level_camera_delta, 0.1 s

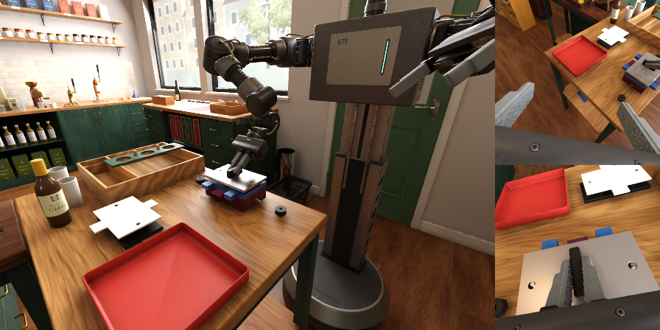R -47 283 648, -52 59 -61, -76 0 65, 14. L 283 22 387, -80 59 -13, -1 21 98, 110. Camera 382, -1 38 92, 100 2 0

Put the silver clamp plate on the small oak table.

R501455497499500500486 L501500501500500500500
